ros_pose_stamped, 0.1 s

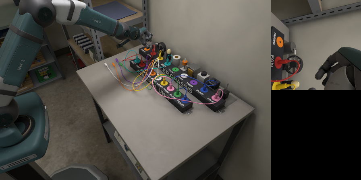R 739 280 1009, 59 -18 -79, 55 80 23, 11, tips 18 29 107, 17 66 108, 6 43 74. Base. Camera 349 -540 1537, 23 69 -69, 92 -38 -8
pose: {position: {x: 0.7389, y: 0.2796, z: 1.0092}, orientation: {x: 0.313, y: 0.893, z: 0.015, w: 0.324}}
gripper: {position: 0.0107}
thumb: {thumb_x: 0.0176, thumb_y: 0.0287, thumb_z: 0.1066}
index: {index_x: 0.0173, index_y: 0.0658, index_z: 0.1081}
middle: {middle_x: 0.0061, middle_y: 0.0430, middle_z: 0.0745}
base: {forward: 0.0000, left: 0.0000, turn_left: 0.000}

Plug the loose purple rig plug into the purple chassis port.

pose: {position: {x: 0.7195, y: 0.2962, z: 1.0091}, orientation: {x: 0.362, y: 0.893, z: 0.047, w: 0.263}}
gripper: {position: 0.0110}
thumb: {thumb_x: 0.0178, thumb_y: 0.0279, thumb_z: 0.1069}
index: {index_x: 0.0172, index_y: 0.0655, index_z: 0.1080}
middle: {middle_x: 0.0062, middle_y: 0.0439, middle_z: 0.0739}
